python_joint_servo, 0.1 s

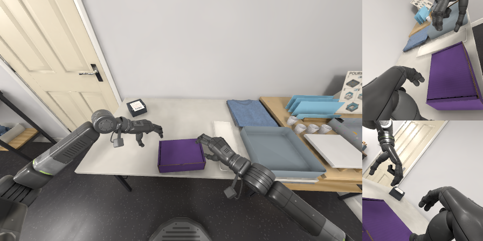R joints 1 46 -27 135 19 -24 22, 395 -93 956, 55 45 -70, 54 45 71, 55, tips 16 12 124, 24 81 126, 7 81 126, -10 40 66, -22 39 59. L joints 44 50 -42 112 77 -62 -15, 448 141 946, 8 -15 -99, -49 86 -17, 80, tips 15 1 124, 23 -95 125, 6 -94 125, -9 -40 66, -21 -39 60. Torso joints 311. Base. Head 0 41. Camera 88 0 1408, 73 0 -68, 0 -100 0
right.servo_j([0.026, 0.807, -0.463, 2.348, 0.336, -0.423, 0.385])
right.gripper.move(0.055)
right.move_thumb(0.016, 0.012, 0.124)
right.move_index(0.024, 0.081, 0.126)
right.move_middle(0.007, 0.081, 0.126)
right.move_ring(-0.010, 0.040, 0.066)
right.move_little(-0.022, 0.039, 0.059)
left.servo_j([0.768, 0.866, -0.725, 1.960, 1.351, -1.085, -0.266])
left.gripper.move(0.080)
left.move_thumb(0.015, 0.001, 0.124)
left.move_index(0.023, -0.095, 0.125)
left.move_middle(0.006, -0.094, 0.125)
left.move_ring(-0.009, -0.040, 0.066)
left.move_little(-0.021, -0.039, 0.060)
torso.move(0.311)
base.move(0.000, 0.000, 0.000)
head.move(0.001, 0.721)

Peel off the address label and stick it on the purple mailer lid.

right.servo_j([0.033, 0.805, -0.467, 2.340, 0.339, -0.422, 0.384])
right.gripper.move(0.054)
right.move_ring(-0.009, 0.040, 0.065)
right.move_little(-0.021, 0.039, 0.059)
left.servo_j([0.771, 0.861, -0.727, 1.950, 1.352, -1.086, -0.271])
left.move_middle(0.006, -0.095, 0.125)
left.move_little(-0.022, -0.039, 0.060)
base.move(0.009, 0.000, 0.000)
